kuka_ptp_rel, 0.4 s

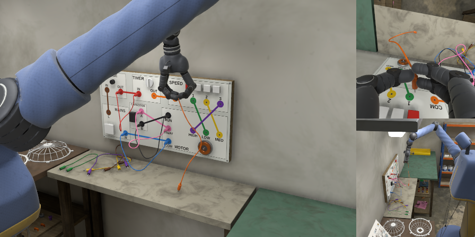R joints 138 42 -126 114 -70 19 60, 742 -270 1201, 21 0 -98, -12 99 -3, 0, tips 0 -14 159, 15 2 160, -15 12 161. Torso joints 700. Base. Camera -398 -933 1526, 83 48 -29, 50 -87 -1

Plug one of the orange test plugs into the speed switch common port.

PTP_REL {A1 -6.19, A2 -6.78, A3 3.85, A4 -3.89, A5 1.22, A6 -1.70, A7 6.97}
SET_thumb({thumb_x 0.0, thumb_y 7.2, thumb_z -6.0})
SET_index({index_x 0.0, index_y -4.9, index_z -4.2})
SET_middle({middle_x 0.0, middle_y -5.4, middle_z -4.5})
